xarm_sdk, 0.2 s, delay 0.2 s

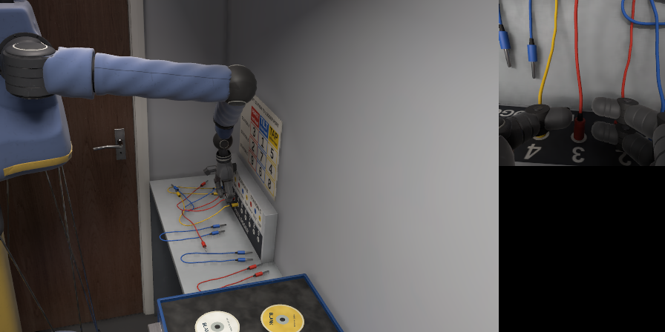R 764 -62 79, 8 -2 -100, 17 99 -1, 21, tips 0 -22 158, 15 20 160, -15 22 160. Base. Camera -65 -1661 1144, 45 77 -45, 88 -48 6
arm.set_servo_cartesian([764.2, -61.9, 79.3, -179.6, 4.5, 170.4])
arm.set_gripper_position(118)
arm.move_thumb(0.0, -22.4, 158.4)
arm.move_index(15.2, 20.2, 160.3)
arm.move_middle(-15.2, 22.5, 160.4)
base.move(0.0, 0.0, 0.0)

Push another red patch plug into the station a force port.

arm.set_servo_cartesian([756.4, -63.0, 99.3, -179.5, 4.5, 170.4])
arm.set_gripper_position(114)
arm.move_thumb(0.0, -22.3, 158.4)
arm.move_index(15.2, 20.3, 160.3)
arm.move_middle(-15.2, 20.7, 160.0)
base.move(0.0, -0.1, 0.0)
